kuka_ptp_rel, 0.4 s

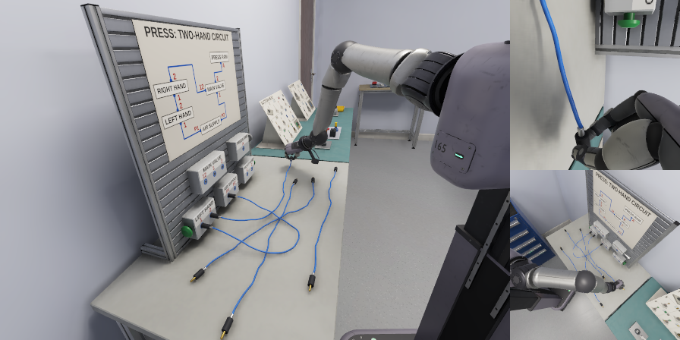R joints 128 60 -31 93 -22 41 -46, 333 -612 44, -2 -63 -77, 99 -14 9, 3, tips 14 28 104, 13 50 106, 6 38 53, -8 35 48. Torso joints 825. Base. Camera 437 380 479, 6 -90 -44, -100 -3 -8

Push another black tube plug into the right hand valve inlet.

PTP_REL {A1 -1.67, A2 2.72, A3 2.82, A4 -0.52, A5 -25.03, A6 10.53, A7 2.02}
GRIP(0.0)
SET_thumb({thumb_x 0.3, thumb_y 7.3, thumb_z -3.9})
SET_index({index_x 1.3, index_y -6.9, index_z -4.5})
SET_torso({t1 -1.1})
